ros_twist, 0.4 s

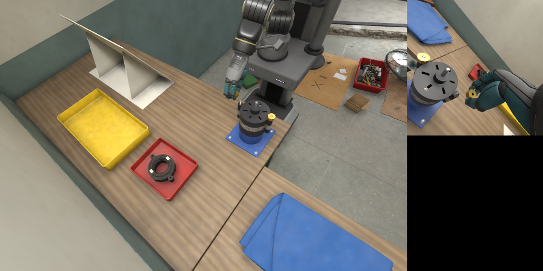R 560 105 973, 0 0 -100, 100 1 0, 14, tips 13 27 104, 20 54 105, 5 53 106. Base. Camera 928 333 1420, -37 -40 -84, -62 78 -10

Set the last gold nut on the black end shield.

twist: {linear: {x: 0.001, y: 0.026, z: 0.002}, angular: {x: 0.00, y: 0.00, z: 0.00}}
gripper: {position: 0.000}
thumb: {thumb_x: -0.001, thumb_y: -0.003, thumb_z: 0.002}
index: {index_x: 0.000, index_y: 0.000, index_z: 0.000}
middle: {middle_x: 0.000, middle_y: 0.000, middle_z: 0.000}
cmd_vel: {linear: {x: 0.000, y: 0.000}, angular: {z: 0.000}}
